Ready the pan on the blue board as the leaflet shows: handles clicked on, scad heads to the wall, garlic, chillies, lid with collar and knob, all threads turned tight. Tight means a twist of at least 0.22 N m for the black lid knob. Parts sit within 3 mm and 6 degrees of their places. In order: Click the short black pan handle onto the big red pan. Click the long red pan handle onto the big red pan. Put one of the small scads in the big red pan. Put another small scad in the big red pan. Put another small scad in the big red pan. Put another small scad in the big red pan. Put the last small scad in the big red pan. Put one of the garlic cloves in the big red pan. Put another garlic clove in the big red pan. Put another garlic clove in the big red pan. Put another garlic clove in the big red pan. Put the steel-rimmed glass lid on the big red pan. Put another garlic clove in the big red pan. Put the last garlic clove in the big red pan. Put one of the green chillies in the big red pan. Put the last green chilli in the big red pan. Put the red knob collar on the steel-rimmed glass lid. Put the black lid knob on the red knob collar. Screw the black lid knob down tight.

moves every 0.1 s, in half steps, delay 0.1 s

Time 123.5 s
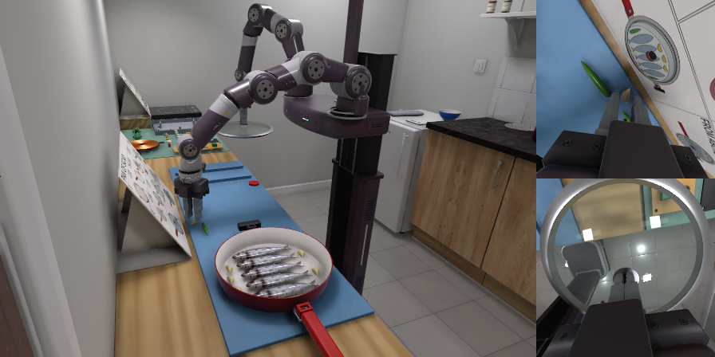C523 R471604670500600500463501593005e492481654 L443636489501600501407501538024e495535507

hold
L503508499500500500500
L504514499
L504520499
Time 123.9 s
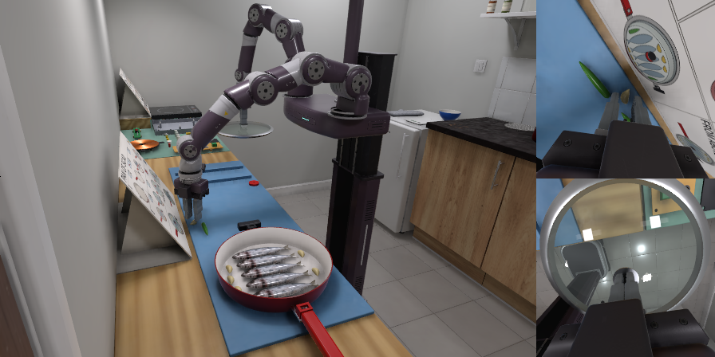C523 R471604670500600499463501593005e492481654 L443637489501600501408501538024e495536507

L503520499
L503516499
L503508499500500500489
hold
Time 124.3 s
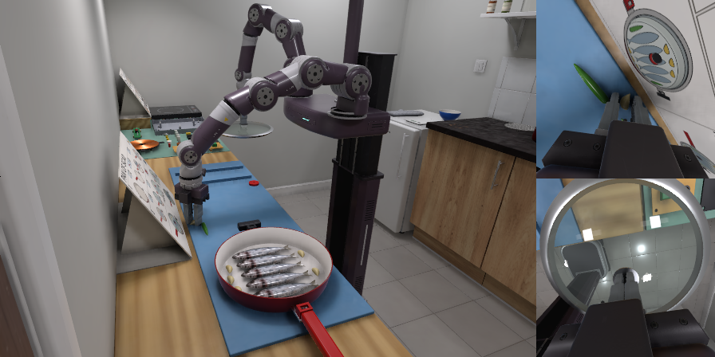C523 R471604670500600500463501593005e492481654 L443641489501600501408501538024e494540507

hold
L503498499499500502497
L503496499
L503488499
